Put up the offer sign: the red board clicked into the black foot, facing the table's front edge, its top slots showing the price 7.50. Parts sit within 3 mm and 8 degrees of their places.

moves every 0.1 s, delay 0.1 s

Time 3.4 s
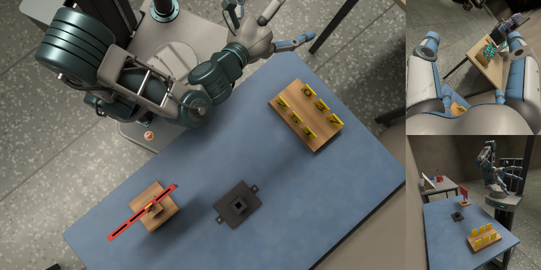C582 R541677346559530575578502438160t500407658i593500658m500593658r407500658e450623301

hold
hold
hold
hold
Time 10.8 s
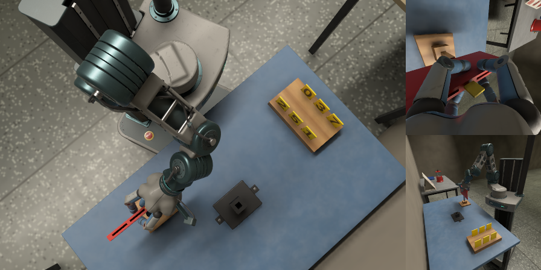C582 R459725230448574457415452521023t500480658i523500658m500522658r479500657e465629294

Rt500522486i464500475m500465475r532500477
Rt500521487i463500473m500463473r530500478
Rt500519489
Rm500464474r528500480
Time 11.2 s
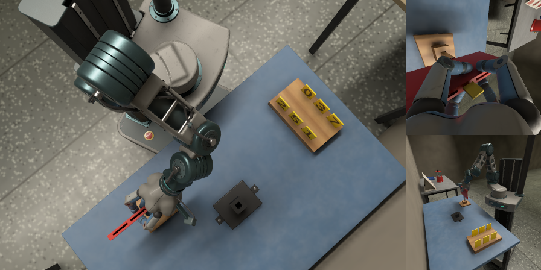C582 R459725230448573457415452521016t500485653i520500656m500520656r486500653e465629294

Rt500518489m500465475
Ri464500474
hold
Rm500464474
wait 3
R501491500
R501483500
R501477500
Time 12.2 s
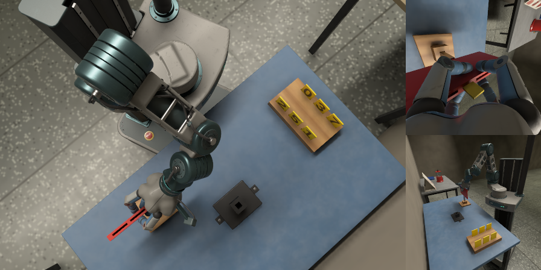C582 R459723230448574457415452521015t500485654i520500656m500520656r486500653e464629295

R506474500
R523477499
R541484498i464501474m501464474r527501481
R552491498500500501500i464501473m501464473r527501480
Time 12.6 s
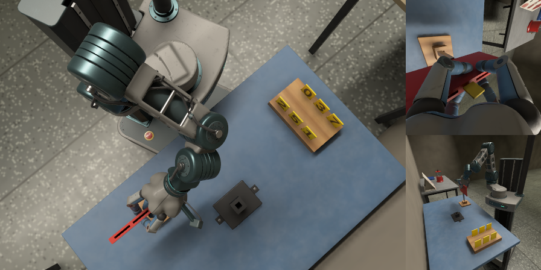C582 R466713230448574457415452521015t500485654i520500656m500520656r486500653e462627296

R555495499i464501473m501464473r527501480
R555498501500499500500i464501474m501464474r527501481
R555499502i464502474m501464474r527502481
R555500502i464502474m501464474r527502481
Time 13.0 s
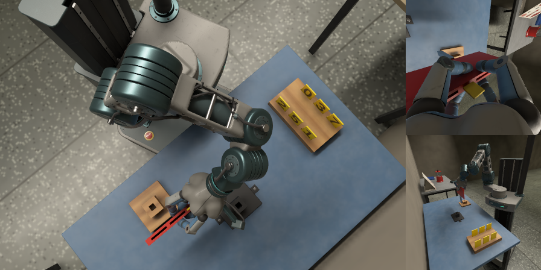C582 R489711230449574457414452520015t500485654i520500656m500519656r486500653e477630290

R555501503500499501500i464502474m502464474r527502481e547507488
R555502503t500517490i464502474m502464474r527502481e548503489
R554502502i464502474m502464474r527502481e547503492
R546502502i464502474m502464474r527502481e542503495
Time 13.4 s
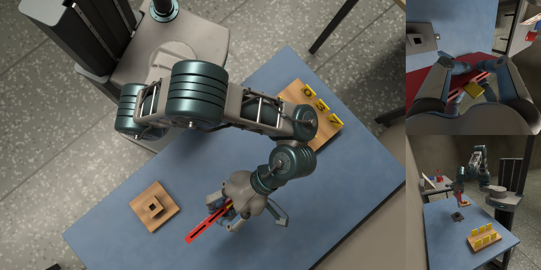C582 R513711231448574456415452519015t500485654i520500656m500519656r486500653e497633285

R536503502i464502474m502464474r527502481
R523506501i464502473m502464474r527502481
R511509499i464502473m502464474r527502481
R503506499500499499500i464502473m502464474r527502481
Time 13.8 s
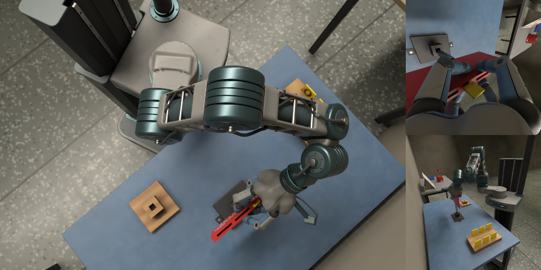C582 R527714232448573456415451519015t500485654i520500656m500519656r486500653e513635283

R500501500500499499500i464502473m502464474r527502481
Ri464502473m502464473r527502481e500493500
Ri464502473m502464473r527502481
Ri463502473m502464474r526502482
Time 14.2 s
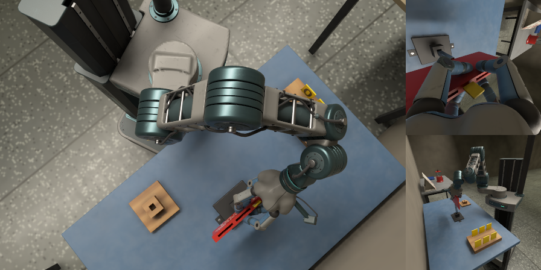C582 R527715231449574456414452519015t500485654i520500656m500519656r486500653e513636283

R500500500i463502473m502464474r526502482
R500501500499500500500i463502473m502464473r526502482
R500503499i463502473m502464473r526503482
R499504499i463502473m502464473r526503482
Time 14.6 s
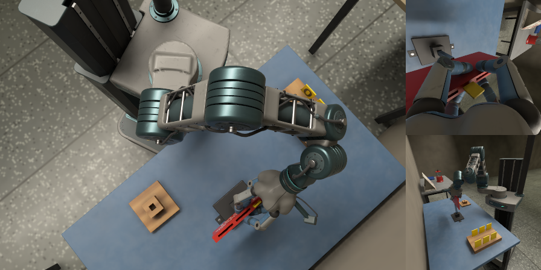C582 R527715231449573455414452519015t500485654i520500656m500519656r486500653e513635283

R499504500t501517490i463502473m502464473r526503482
R500503500t501517490i463503472m502464473r526503482
R500503500t501517490i463503472m502464473r526503482
R500504500i463503472m502464473r526503482
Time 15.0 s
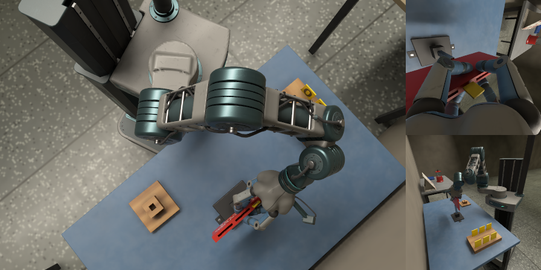C582 R527717231449573455414452519015t500485654i520500656m500519656r486500653e514636283

R500504500i463503472m502464473r526503482
Ri463503472m503464473r526503482
Ri463503472m503464473r526503482
Ri463503472m503464473r526503482
Rt501516491i463503472m503464473r526503483
R500501501t501516491i463503472m503464473r525503483
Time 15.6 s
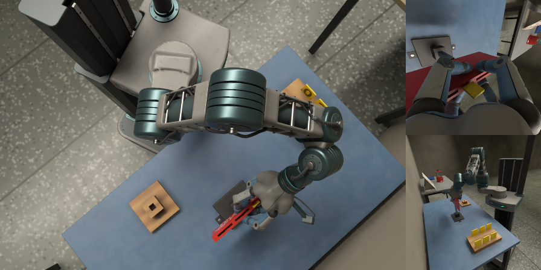C582 R527719231449573455414452519015t500485654i520500656m500519656r486500653e514637283

R500506501t501516491i463503472m503464473r525503483
R500511500t501516491i463503472m503463473r525503483
R500512500t501516491i463503472m503463473r525503483
R500511500t501516491i463503472m503463473r525503483
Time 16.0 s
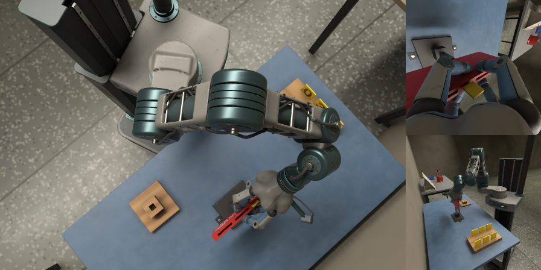C582 R527723231449573455415452519015t500485654i520500656m500519656r486500653e515638283

R499510500t501516491i463503472m503463473r525503483
R500509500t501516491i463503472m503463473r525503483
R501509500500499500500t501516491i463503472m503463472r525503483
R501511499t501516491i463503472m503463473r525503484
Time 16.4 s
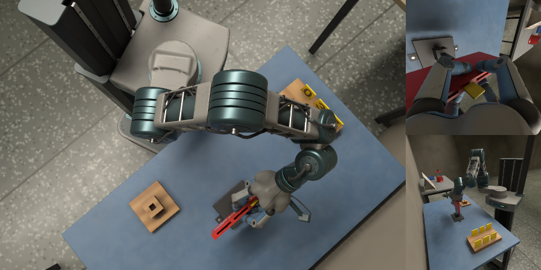C582 R527725231449573455415452520015t500485653i520500656m500519656r486500653e515639283

Rt500518488i464500475m500465475r528500479
R501509499
R501502499
R501496499
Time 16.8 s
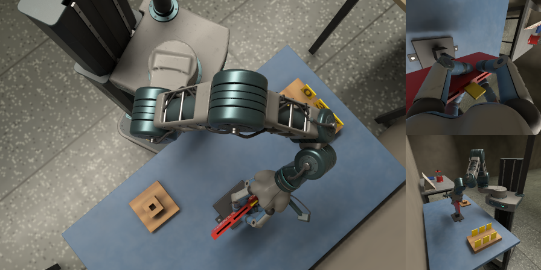C582 R527725231449573454415452520015t500486653i520500656m500519656r487500653e515639283

R501495499
hold
hold
R500499500500500500500
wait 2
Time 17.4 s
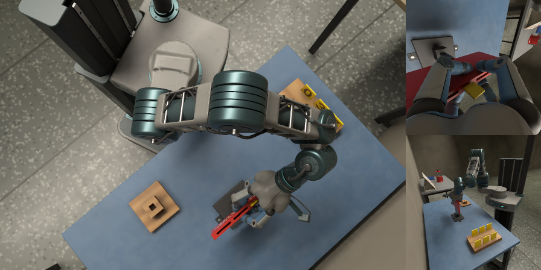C582 R527725231448573455415451519015t500485653i520500656m500519656r486500653e515639283

hold
R500499500500500500500
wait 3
Rt500518489i466500476m500466476r527500480
R500500500t500509496i482500491m500482491r514500492
Rt500499500i501500500m500501500r499500500
Rt500498500i502500500m500502500r498500500
Rt500496500i504500500m500504500r496500500
Rt500489501i509500500m500509500r489500501
Rt500485503i511500501m500511501r484500503
Rt500488503m500509501r486500503
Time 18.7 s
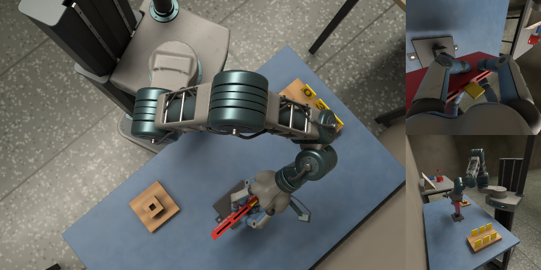C582 R526725231448573455415451519031t500476654i527500656m500527656r478500654e515639283

Rt500495502i504500501m500504501r493500503
R499495499t500499501
R497487496
R495484494i499500500
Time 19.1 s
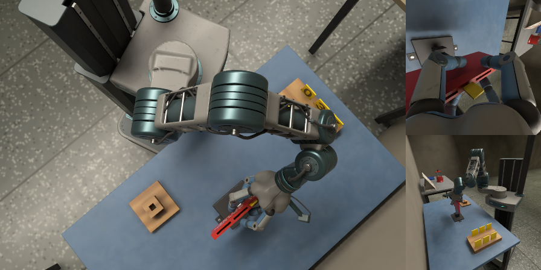C582 R526724231448573455415451519046t500468657i533500657m500533657r468500657e514638282

R495485494
R495486495
R494487495
R497477499499495500500t500499500r499500500
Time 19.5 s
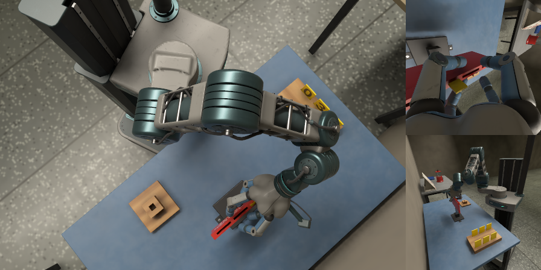C582 R524717228449573455415452519046t500468657i532500657m500533657r468500658e511635282

R502462506499488500500
R510459513499484501500
R518468516499483502500
R527481518499482502500e497489512
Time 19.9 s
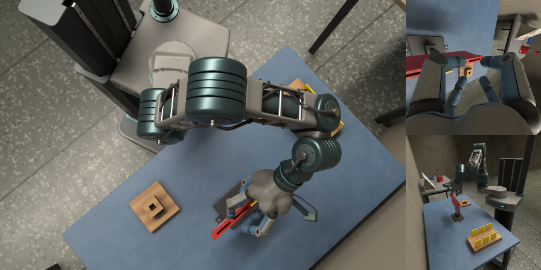C582 R525704230456573447412452507046t500467657i532500657m500533657r467500658e505630286

R533493523500481501500
R538503526500482501500
R541511528499483501500
R543515530499484501500
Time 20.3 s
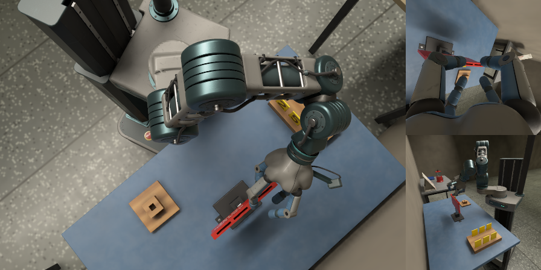C582 R539700240471572437415451483047t500467657i532500657m500533657r467500658e505627291

R542517530500485500500
R541518530500485500500
R539519531500486500500
R539519532500486499500
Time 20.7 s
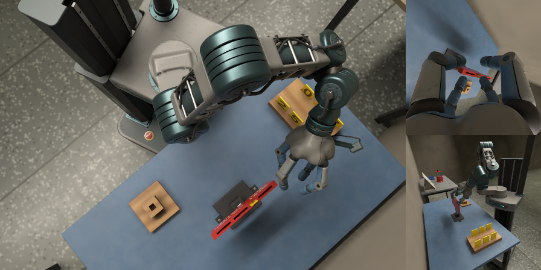C582 R560708254487571430423449462047t500467657i532500657m500533657r467500658e517630300

R539519532500487499500
R538519532500487500500
R538519533500487500500
R537519534500486499500
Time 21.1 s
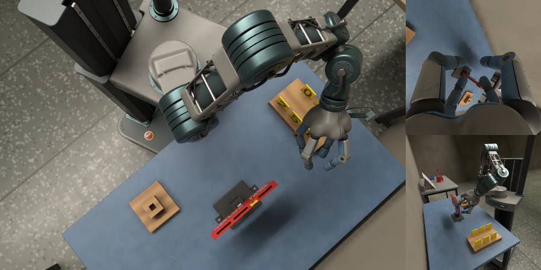C582 R577716269501570429431449448047t500467657i532500657m500533657r467500658e526635308

R535518534500486499500
R535519535500485500500
R534520536500484500500
R531520535500483499500
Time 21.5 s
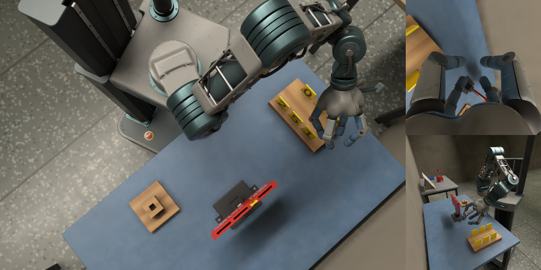C582 R593725284516570430444448435047t500467657i532500657m500533657r467500658e534640317

R528521533501482499500
R521522528501481499500
R512524520500481499500
R502523509500482499500
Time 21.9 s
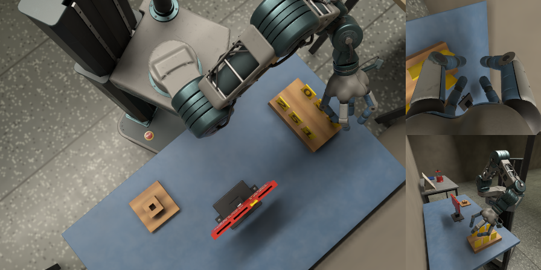C582 R603733297532570436460449424047t500467657i532500657m500533657r467500658e537643322

R495522500500484499500
R493516497501489500500
R496507498
hold
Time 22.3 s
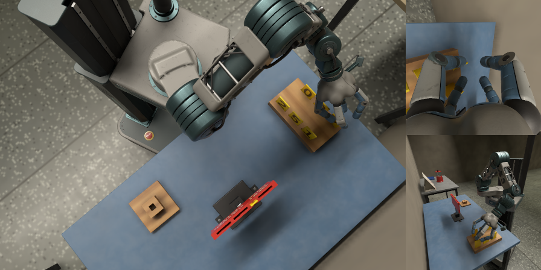C582 R603742299546569445478449417047t500467657i532500657m500533657r467500658e534644321

R500500500500500500500
Rt500501500i499500500m500499500r502500500
R500505500t500504500i495500500m500495500r506500500
R500514501t500504500
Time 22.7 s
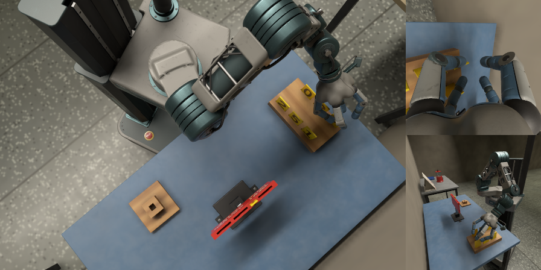C582 R603743299546569445478449417044t500468657i531500657m500531657r469500658e534645322

R501521501500500499500t500504500i496500500m500496500
R501525500t500504499i494500498m500494498r507500498
R500523500t500511496i483500493m500483493r517500493
R499518500t500503499i494500498m500494498r506500498
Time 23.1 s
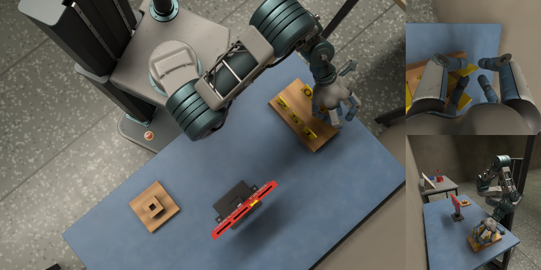C582 R603753299547569445477449417028t500476656i522500655m500522655r479500656e538651325

R499512500t500497502i505500502m500505502r494500502
R500507500m500509504
R500504500
Rr497500501
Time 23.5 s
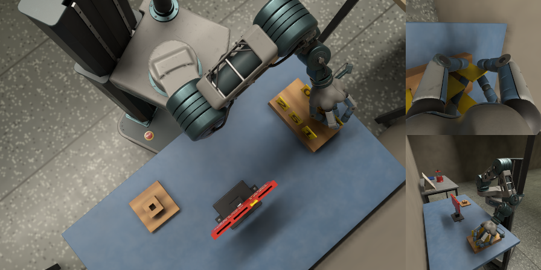C582 R603757299547569445477449417033t500473658i525500657m500525657r475500657e540653326

hold
hold
Rt500508500i494500500m500493500r507500500
Rt500513500i489500500m500488500r512500500
Rt500513500i488500500m500488500r512500500
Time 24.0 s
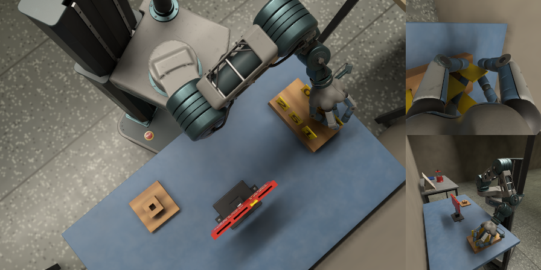C582 R603757299547569445477449417027t500477658i524500657m500523658r476500658e540654326

Rt500506499i493500500m500495500r506500500
Rt500503500i495500500m500496500r505500500
Rt500506497i493500496m500491496r508500496
Rt500515492i481500489m500479488r520500488
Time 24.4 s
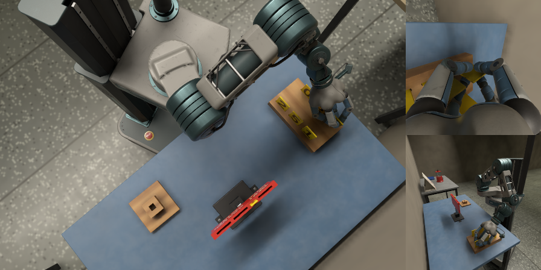C582 R603757299547569445477449417009t500486658i514500657m500514658r486500658e540654326

Rt500519488i474500483m500473482r527500482
Rt500515491i480500487m500478486r521500486
Rt500514492i482500488m500480487r520500487
Rt500514492i482500488m500479487r521500487
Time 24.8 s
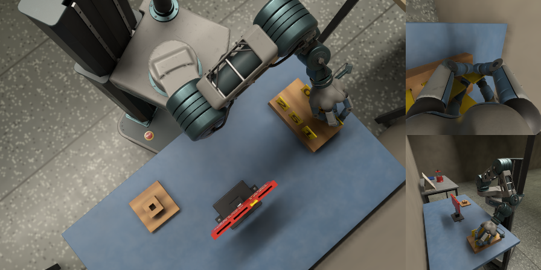C582 R603757299547569445477449417004t500488656i511500655m500512656r488500656e540654326

Rt500515491i481500488m500478486r522500486
Rt500516490i480500487m500478485r523500484
R500498500m500478485r524500484
R500492500
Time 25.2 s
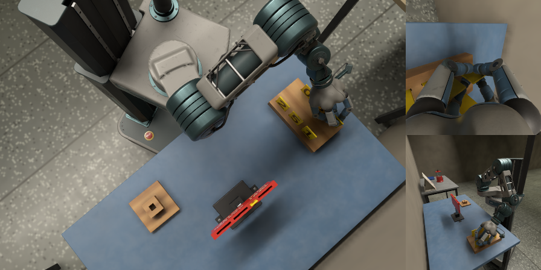C582 R603757299547569445477449417003t500488656i511500655m500511655r488500656e540654326

R499484499500501500500t500518489i478500485m500477484r526500482
R497476495500504500500i477499484m500475483r527500481
R494472490500507501500t500519488i476499483m500474482
R489472481501512501500i476499483r527499481
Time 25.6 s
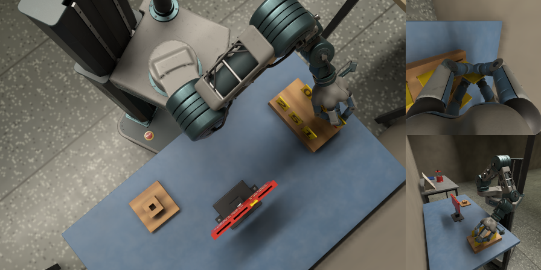C582 R602747297544569443473449418003t500489656i511500655m500511656r488500656e536647323

R484474474501517501500
R481475471501519501500
R480476471500519501500
R480477471500519500500
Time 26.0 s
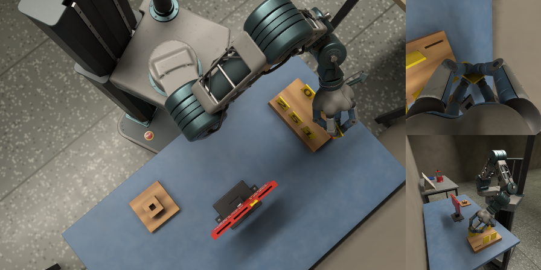C582 R594736285527571435453450427004t500489656i512500655m500511656r488500656e533641316

R480477473501519500500
R479477473501519501500e494494485
R479477474501518501500i475499483m500473481r528499480
R479477475501518500500
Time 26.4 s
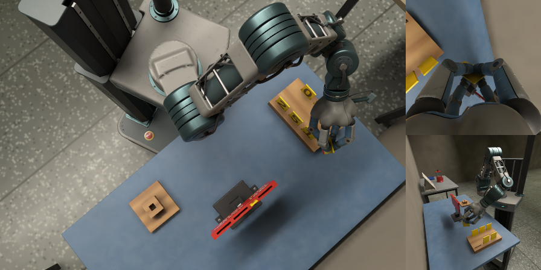C582 R584726273508572431435451441004t500489656i512500655m500511656r488500656e530637309

R479477476500519500500
R478477476500519501500
R478477477501518500500
R476477477501518500500i475499483r528499480
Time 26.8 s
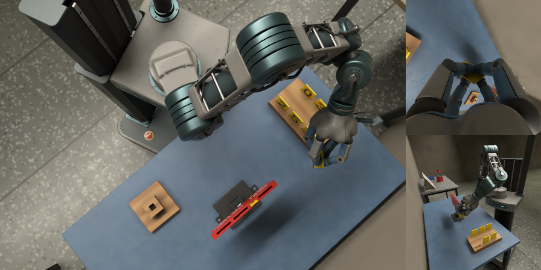C582 R574716263490574433422453460004t500489656i512500655m500511656r488500656e528634304

R475477478500519500500i475499483r528499480
R475477479500519500500i475499483r528499480
R474478479501518500500i475499483r528499480e502490490
R471479479501518500500i475499483r528499480e501488491
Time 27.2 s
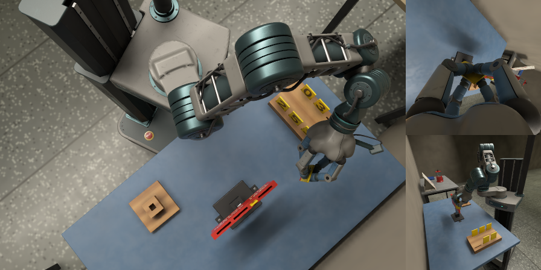C582 R564707254474575439414454480004t500489656i512500655m500511656r488500656e527632300

R470480481500519500500i475499483r528499480e499491492
R467483481500519500500i475499483r528499480e497492494
R465488482500518500500i475498483r528498480e495492497
R467497487500515500500i475498483r528498480e494494499
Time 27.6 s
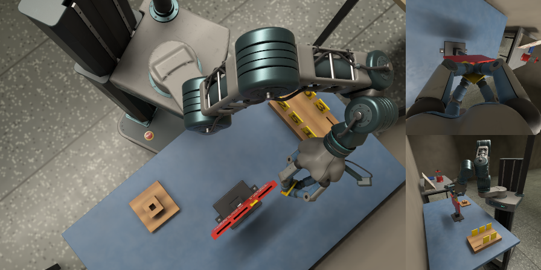C582 R548699245458576451411455506004t500489656i512500655m500511656r488500656e525627295

R473505491500513501500i475498483r528498480e496496498
R484511494500509501500i475498483r528498480e501498498
R494512498500505500500i475498483r528498480e502500499
R499507500i475498483r528498480
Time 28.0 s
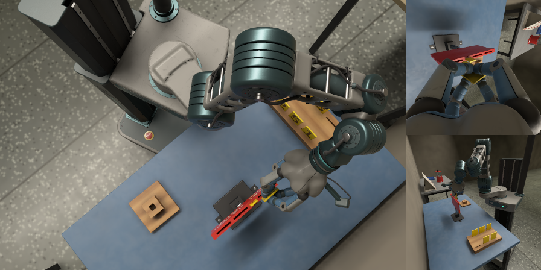C582 R540702242451576458413454518004t500489656i512500655m500511656r488500656e524626295

Ri475498483r528498480
R500500500i475498483r528498480
Ri475498483r528498480
Ri475498483r528498480
